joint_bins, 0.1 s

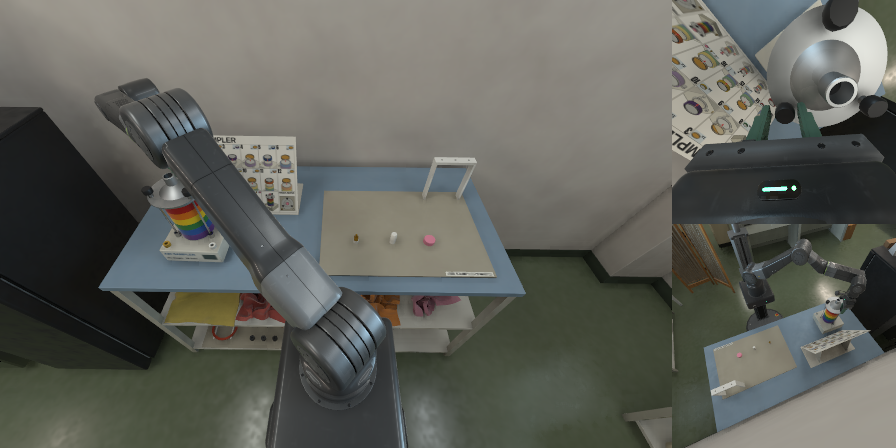R joints -49 65 30 0 85 170, 589 501 1037, 0 0 -100, -85 52 0, 37. Torso joints 533. Base. Head 1 49. Camera -90 4 1571, 65 1 -76, 2 -100 0

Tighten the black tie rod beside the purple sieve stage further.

128 128 127 128 129 125 87 128 128 128 128 128 128
